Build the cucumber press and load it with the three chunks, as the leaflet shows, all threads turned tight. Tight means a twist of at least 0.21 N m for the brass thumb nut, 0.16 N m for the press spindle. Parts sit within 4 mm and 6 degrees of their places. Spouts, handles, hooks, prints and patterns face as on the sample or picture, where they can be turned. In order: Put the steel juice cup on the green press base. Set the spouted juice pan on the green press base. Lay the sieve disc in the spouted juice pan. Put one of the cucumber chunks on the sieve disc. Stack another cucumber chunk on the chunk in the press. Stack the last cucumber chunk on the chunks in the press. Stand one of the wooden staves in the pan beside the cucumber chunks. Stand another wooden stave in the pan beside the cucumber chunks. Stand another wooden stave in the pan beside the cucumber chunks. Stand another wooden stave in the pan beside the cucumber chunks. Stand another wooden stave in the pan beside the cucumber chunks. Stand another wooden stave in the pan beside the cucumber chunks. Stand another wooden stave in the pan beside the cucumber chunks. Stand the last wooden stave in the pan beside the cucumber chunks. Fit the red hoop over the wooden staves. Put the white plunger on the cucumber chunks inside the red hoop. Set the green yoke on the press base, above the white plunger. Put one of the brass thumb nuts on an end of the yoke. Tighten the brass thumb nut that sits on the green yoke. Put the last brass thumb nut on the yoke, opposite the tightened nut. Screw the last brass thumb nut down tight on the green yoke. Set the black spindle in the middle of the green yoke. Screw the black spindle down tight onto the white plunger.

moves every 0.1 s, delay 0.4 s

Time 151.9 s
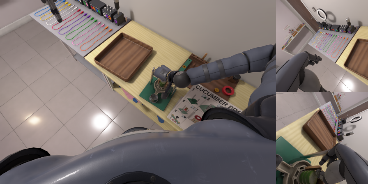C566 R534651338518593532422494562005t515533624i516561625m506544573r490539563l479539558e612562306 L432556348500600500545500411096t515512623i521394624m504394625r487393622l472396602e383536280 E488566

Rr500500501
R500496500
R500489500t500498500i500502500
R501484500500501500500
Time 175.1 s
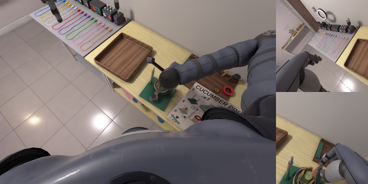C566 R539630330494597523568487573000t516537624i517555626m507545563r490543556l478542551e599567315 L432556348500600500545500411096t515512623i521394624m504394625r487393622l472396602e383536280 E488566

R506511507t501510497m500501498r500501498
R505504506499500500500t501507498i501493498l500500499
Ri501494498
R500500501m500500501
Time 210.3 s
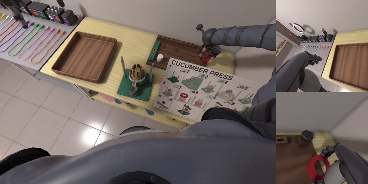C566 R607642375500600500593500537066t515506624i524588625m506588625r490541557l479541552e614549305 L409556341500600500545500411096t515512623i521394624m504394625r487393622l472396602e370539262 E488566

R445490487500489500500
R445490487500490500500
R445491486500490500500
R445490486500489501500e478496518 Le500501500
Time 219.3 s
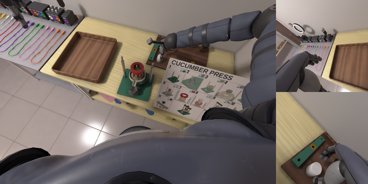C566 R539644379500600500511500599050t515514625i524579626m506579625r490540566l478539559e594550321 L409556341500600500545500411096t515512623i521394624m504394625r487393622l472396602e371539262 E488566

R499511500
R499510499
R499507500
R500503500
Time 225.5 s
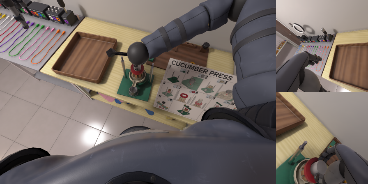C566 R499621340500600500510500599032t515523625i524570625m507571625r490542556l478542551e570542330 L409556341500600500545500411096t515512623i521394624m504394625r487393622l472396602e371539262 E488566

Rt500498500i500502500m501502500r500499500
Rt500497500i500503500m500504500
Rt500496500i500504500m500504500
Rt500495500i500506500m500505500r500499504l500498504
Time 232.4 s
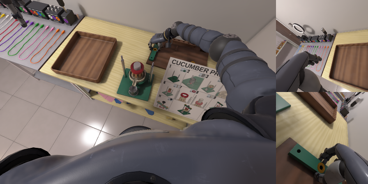C566 R531656400503599510406500535027t515525624i524567625m506568625r490540564l479539558e577576322 L409555341500600500545500411096t515512623i521394624m504394625r487393622l472396602e371538262 E488566

hold
Rr500501497l500501498
hold
R500499500
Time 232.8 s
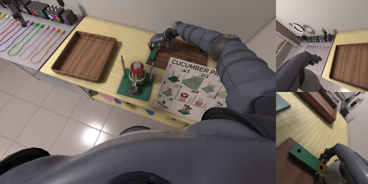C566 R531656400503599510406500535027t515525624i523567625m506567625r490540560l479540554e577576322 L409555341500600500545500411096t515512623i521394624m504394625r487393622l472396602e371538262 E488566

R500498501t501521494i499489497r500501498l500501498
hold
hold
Rr499502499
hold
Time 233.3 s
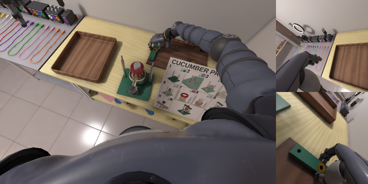C566 R531656400503599510406500535027t515526624i523567625m506567625r490541557l478541552e577576322 L409555341500600500545500411096t515512623i521394624m504394625r487393622l472396602e371538262 E488566

R500496499
R500490499e507490502
R498481497501502499500
R495470492500506499500
R492464486500510500500
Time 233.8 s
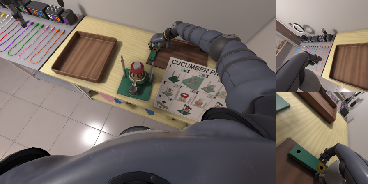C566 R531656401503599510406500535027t515526624i524567625m506568625r490543555l478542551e577576323 L409555341500600500545500411096t515512623i521394624m504394625r487393622l472396602e371538262 E488566

R490466480500514500500
R488472476500516500500e516453501
R487478477499516501500e505452503
R488481478499515501500e501461502
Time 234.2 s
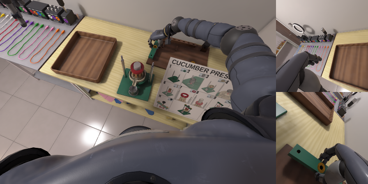C566 R530646399505599510409501540027t515526624i524567625m506568625r490543555l478542551e583568323 L409555341500600500545500411096t515512623i521394624m504394625r487393622l472396602e371538262 E488566

R488483478499515501500e503475499
R488481478499516500500e507485496
R488480477499517500500e507492496
R486477476500518500500
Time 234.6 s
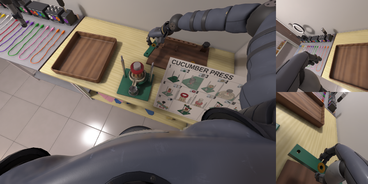C566 R525635388507599509421500561027t515526624i524567625m506568625r490543555l478542551e590546323 L409555341500600500545500411096t515512623i521394624m504394625r487393622l472396602e371539262 E488566

R486477475500519500500t503520494
R485476475501519500500
R485477475500519500500
R486477474500519500500
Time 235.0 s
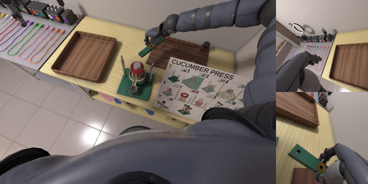C566 R519627378509599506438501578027t515526624i524567625m506568625r490543555l478542551e593541322 L409555341500600500545500411096t515512623i521394624m504394625r487393622l472396602e371538262 E488566

R486478474500518500500
R486478474499518500500e483488507
R485478474499519500500e479486508
R485477474500519500500e476486508
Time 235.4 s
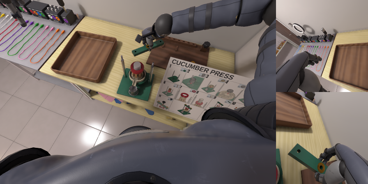C566 R514618369510599505459500591027t515526624i524567625m506567625r490543555l478542551e592540322 L409555341500600500545500411096t515512623i521394624m504394625r487393622l472396602e371538263 E488566

R486478474499518499500
R486477474499518500500
R486479474499518500500
R487483475500518499500e466484505
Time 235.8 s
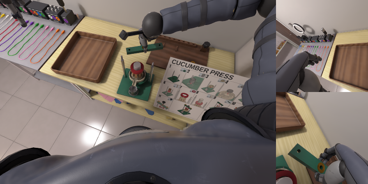C566 R507608357510599502488499599027t515526624i524567625m506567625r490543555l478542551e583535325 L409555341500600500545500411096t515512623i521394624m504394625r487393622l472396602e371538263 E488566

R488490478500516499500
R490501483500512500500
R493510489499508500500
R498514495499504500500
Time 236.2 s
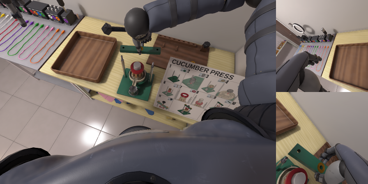C566 R502600347510600499511500599027t515526624i524567625m506567625r490543555l478542551e575531328 L409555341500600500545500411096t515512623i521394624m504394625r487393622l472396602e371538263 E488566

R500513499
hold
R500501499
hold
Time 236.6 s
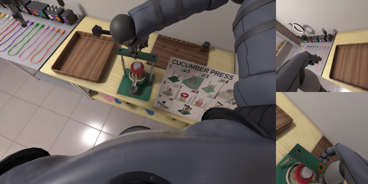C566 R499601341510599497527500596027t515526624i524567625m506567625r490543555l478542551e564530329 L409555341500600500545500411096t515512623i521394624m504394625r487393622l472396602e371538263 E488566

hold
R500499500500501500500
hold
R501500500500500500500
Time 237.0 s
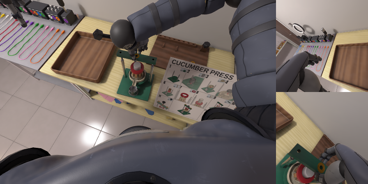C566 R499604341510599497527500596027t515526624i524567625m506567625r490543555l478542551e563532330 L409555341500600500545500411096t515512623i521394624m504394625r487393622l472396602e371538262 E488566

R502501499500499500500
R502503499
R501504499
R501504500
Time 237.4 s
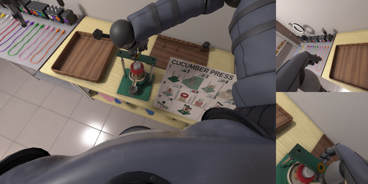C566 R499604341510599497528500596027t515526624i524567625m506567625r490543555l478542551e563532330 L409555341500600500545500411096t515512623i521394624m504394625r487393622l472396602e371538262 E488566

R500504500
hold
hold
hold
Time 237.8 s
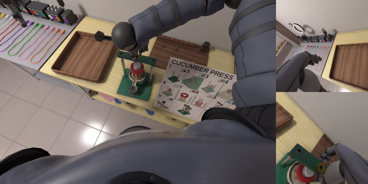C566 R499606341510599497527500596027t515526624i524567625m506567625r490543555l478542551e563534330 L409555341500600500545500411096t515512623i521394624m504394625r487393622l472396602e371538262 E488566

R500502500
R500506500
R500511499
R500513500e497505501
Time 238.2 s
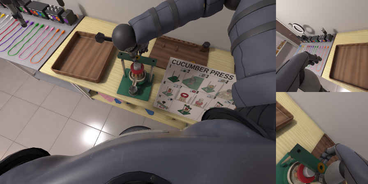C566 R499607341510599497527500596027t515526624i524567625m506567625r490543555l478542551e563534330 L409555341500600500545500411096t515512623i521394624m504394625r487393622l472396602e371538262 E488566

R500512500e498504501
R500509500t501515496i499491498m500493498e499503501
Rt500505499i500497499m500498499
Rt500499500i500501500m500501500
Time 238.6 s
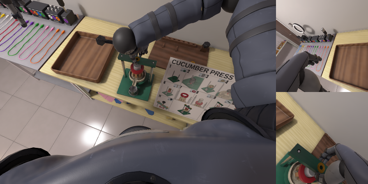C566 R499611341510599497527500596027t515526624i524567625m506567625r490543555l478542551e562536330 L409555341500600500545500411096t515512623i521394624m504394625r487393622l472396602e371538262 E488566

R501500499t500498500i500502500m500502500
Rt500497500i500503500m500503500
Rt500496500i500504500m500504500
Rt500495500i500506500m500505500r500498504l500498504
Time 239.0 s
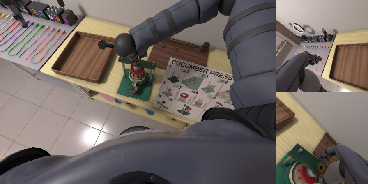C566 R499614341510599497527500596028t515524624i524567625m506568625r490543555l478542551e562538331 L409556341500600500545500411096t515512623i521394624m504394625r487393622l472396602e371539262 E488566

Rt500497500m500504500l500499503
Rr500498507l501498506
Rr500500504l501500503
Rr500500502l500500503
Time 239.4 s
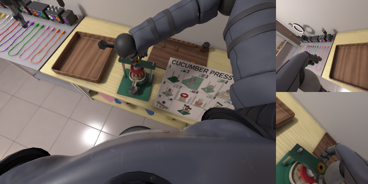C566 R499614341510599497527500596038t515520624i524573626m506573625r490543556l478541551e562538331 L409556341500600500545500411096t515512623i521394624m504394625r487393622l472396602e371539262 E488566

Rr500500502l500500502
hold
Rr500500502
Rr500500502l501500501
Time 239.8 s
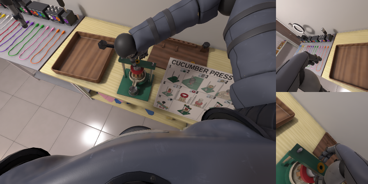C566 R499614341510599497527500596042t515518624i524575626m506575625r490541563l478540557e562538331 L409556341500600500545500411096t515512623i521394624m504394625r487393622l472396602e371539262 E488566

hold
Rr500499501
Rl500499501
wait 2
R500494499
R500486499t500502500i499499500m500499500
R500476500t500501500
R501471500500499500500i500499500
R502476501500495500500
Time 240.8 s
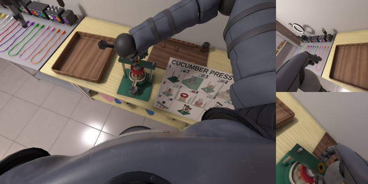C566 R499614341510599497527500596042t515518624i524575626m506575625r490540566l478539560e562538331 L409556341500600500545500411096t515512623i521394624m504394625r487393622l472396602e371539262 E488566

R503484502500492500500
R506493504500488500500
R508499506500484500500e521494494
R509504506500482500500
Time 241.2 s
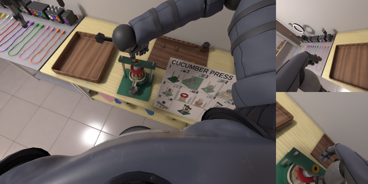C566 R500604341510599497526500597040t515519624i524574626m506574625r490540566l478539560e565532330 L409556341500600500545500411096t515512623i521394624m504394625r487393622l472396602e371539262 E488566

R509505506500481501500
R509505506500480501500
R510506506500480501500
R510506506500481501500
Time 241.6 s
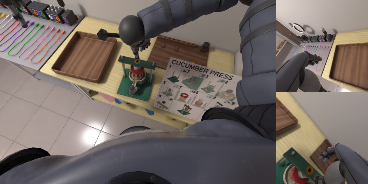C566 R502601342511599499510500599040t515519624i524574626m506574625r490540566l478539560e571530328 L409555341500600500545500411096t515512623i521394624m504394625r487393622l472396602e371539262 E488566

R509506506500481501500e526502489
R509506506500481500500
R509506506500481500500
R509506506500481501500
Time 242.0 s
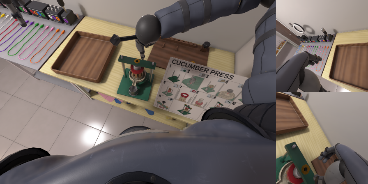C566 R506604345509600502478500598040t515519624i524574626m506574625r490540566l478539560e586531324 L409555341500600500545500411096t515512623i521394624m504394625r487393622l472396602e371538263 E488566

R510506506499481501500
R510505506499481501500
R509505506500481500500e514498490
R509506506500481500500e512496491
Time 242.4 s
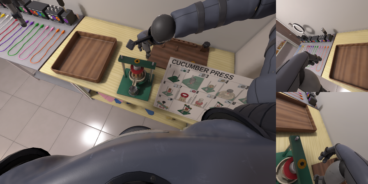C566 R510606348508600505451500587040t515519624i524574626m506574625r490540566l478539560e596533319 L409555341500600500545500411096t515512623i521394624m504394625r487393622l472396602e371538263 E488566

R510506506500480500500
R512508505499480501500
R515509505499481501500e513508491
R519510505500481500500e515515490
